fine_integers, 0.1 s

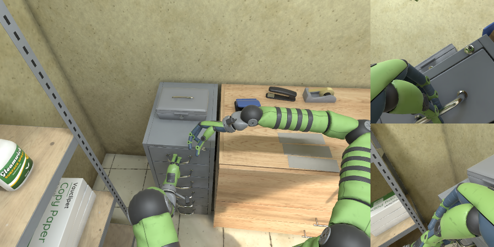R 595 -174 947, -7 76 -64, 100 9 0, 12, tips 17 21 147, 15 63 144, 6 34 81. L 702 -152 738, 58 -58 -58, -41 41 -82, 9, tips 15 -28 146, 23 -52 143, 6 -53 144. Camera 163 159 1728, 54 -37 -75, -62 -78 -6
59479,-17414,94685,-16147,-17640,-7540,1243,1688,2108,14663,1482,6324,14412,611,3378,8126,70246,-15151,73810,-9625,23208,-12050,902,1473,-2822,14634,2282,-5195,14333,603,-5252,14387

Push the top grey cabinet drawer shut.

59487,-17433,94674,-16146,-17639,-7539,889,1588,1808,14463,1476,6310,14412,614,3361,8262,70248,-15207,73791,-9633,23206,-12065,1372,1456,-2535,14636,2332,-5479,14333,617,-5520,14379
